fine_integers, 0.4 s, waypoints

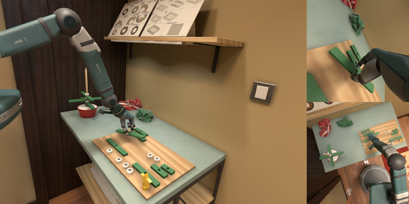R 614 166 63, 15 -21 -97, 82 58 0, 10, tips 15 29 124, 15 65 125, 7 44 67. Base. Camera 413 -659 520, 35 88 -30, 93 -35 8
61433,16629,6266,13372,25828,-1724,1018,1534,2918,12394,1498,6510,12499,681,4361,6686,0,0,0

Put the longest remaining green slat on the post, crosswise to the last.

59106,20067,7262,9505,25743,-1981,0,1565,3926,12153,1632,5511,12254,681,4361,6386,-3,2,1
